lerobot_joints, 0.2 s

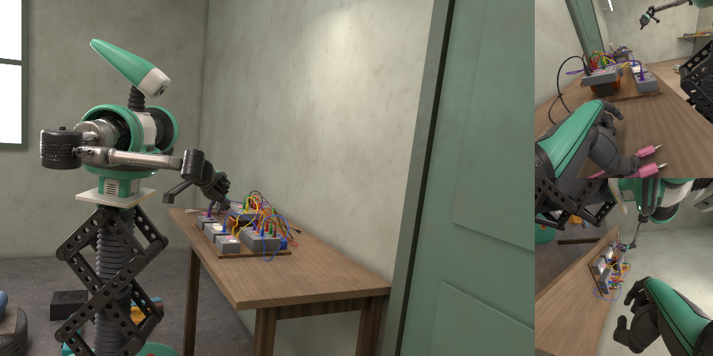R joints -37 87 39 97 -32 73 43, 437 -347 260, 61 40 -68, -46 88 11, 10, tips 17 30 106, 17 65 108, 6 43 74, -10 40 66, -21 39 60. L joints -31 60 23 74 125 -89 -79, 243 466 25, -23 -47 -85, -65 72 -22, 47, tips 15 -4 123, 15 -89 124, 6 -43 74, -10 -40 66, -22 -39 60. Torso joints 311. Base. Camera 629 -1524 545, -7 98 -16, 99 9 9
{"right_j1.pos": -36.7, "right_j2.pos": 86.5, "right_j3.pos": 39.0, "right_j4.pos": 97.2, "right_j5.pos": -32.3, "right_j6.pos": 72.8, "right_j7.pos": 42.9, "right_grip.pos": 10, "right_thumb_x.pos": 17.1, "right_thumb_y.pos": 29.5, "right_thumb_z.pos": 106.4, "right_index_x.pos": 17.5, "right_index_y.pos": 64.9, "right_index_z.pos": 107.7, "right_middle_x.pos": 6.4, "right_middle_y.pos": 43.4, "right_middle_z.pos": 74.2, "right_ring_x.pos": -9.8, "right_ring_y.pos": 40.4, "right_ring_z.pos": 66.1, "right_little_x.pos": -21.1, "right_little_y.pos": 38.8, "right_little_z.pos": 59.7, "left_j1.pos": -31.3, "left_j2.pos": 60.0, "left_j3.pos": 22.9, "left_j4.pos": 74.4, "left_j5.pos": 124.5, "left_j6.pos": -88.7, "left_j7.pos": -79.4, "left_grip.pos": 49, "left_thumb_x.pos": 14.9, "left_thumb_y.pos": -4.5, "left_thumb_z.pos": 122.7, "left_index_x.pos": 14.8, "left_index_y.pos": -89.1, "left_index_z.pos": 123.7, "left_middle_x.pos": 6.5, "left_middle_y.pos": -43.2, "left_middle_z.pos": 74.4, "left_ring_x.pos": -10.1, "left_ring_y.pos": -39.9, "left_ring_z.pos": 66.0, "left_little_x.pos": -21.7, "left_little_y.pos": -39.0, "left_little_z.pos": 59.7, "t1.pos": 311.0, "forward.pos": 0.0, "left.pos": 0.0, "turn_left.pos": 0.0}

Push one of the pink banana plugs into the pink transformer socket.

{"right_j1.pos": -36.8, "right_j2.pos": 86.7, "right_j3.pos": 38.9, "right_j4.pos": 97.2, "right_j5.pos": -32.2, "right_j6.pos": 72.7, "right_j7.pos": 42.8, "right_grip.pos": 10, "right_thumb_x.pos": 16.7, "right_thumb_y.pos": 28.7, "right_thumb_z.pos": 106.4, "right_index_x.pos": 17.3, "right_index_y.pos": 65.4, "right_index_z.pos": 107.2, "right_middle_x.pos": 6.3, "right_middle_y.pos": 43.7, "right_middle_z.pos": 73.8, "right_ring_x.pos": -9.8, "right_ring_y.pos": 40.7, "right_ring_z.pos": 65.5, "right_little_x.pos": -21.3, "right_little_y.pos": 39.2, "right_little_z.pos": 59.3, "left_j1.pos": -30.7, "left_j2.pos": 60.5, "left_j3.pos": 21.0, "left_j4.pos": 73.4, "left_j5.pos": 125.3, "left_j6.pos": -87.9, "left_j7.pos": -80.4, "left_grip.pos": 49, "left_thumb_x.pos": 13.6, "left_thumb_y.pos": -4.4, "left_thumb_z.pos": 122.7, "left_index_x.pos": 15.1, "left_index_y.pos": -88.8, "left_index_z.pos": 123.6, "left_middle_x.pos": 6.5, "left_middle_y.pos": -43.2, "left_middle_z.pos": 74.0, "left_ring_x.pos": -10.1, "left_ring_y.pos": -39.8, "left_ring_z.pos": 66.0, "left_little_x.pos": -21.5, "left_little_y.pos": -39.0, "left_little_z.pos": 59.8, "t1.pos": 311.5, "forward.pos": 0.0, "left.pos": 0.0, "turn_left.pos": 0.0}
